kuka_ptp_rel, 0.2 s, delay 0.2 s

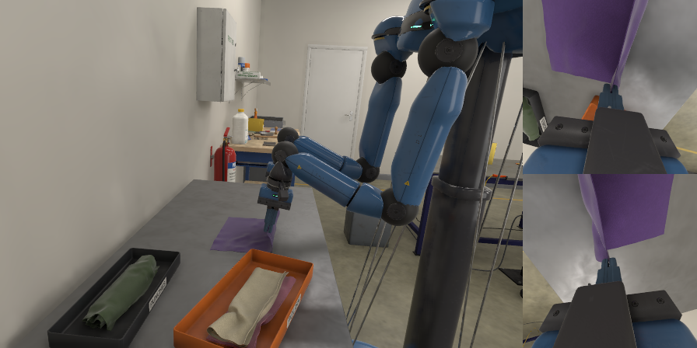R joints -12 -1 117 -2 -108 -79, 441 -149 94, 16 0 -99, 99 0 16, 2. L joints -20 2 112 -3 -105 -71, 446 97 79, 15 1 -99, -99 -1 -15, 2. Torso joints 756. Base. Camera 414 1003 469, 7 -97 -24, -100 -8 5

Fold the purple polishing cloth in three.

R: PTP_REL {A1 0.75, A2 3.73, A3 -6.43, A4 0.75, A5 -0.79, A6 -0.51}
R: GRIP(0.3)
L: PTP_REL {A1 1.18, A2 3.35, A3 -5.73, A4 1.05, A5 -0.86, A6 -0.85}
L: GRIP(0.0)
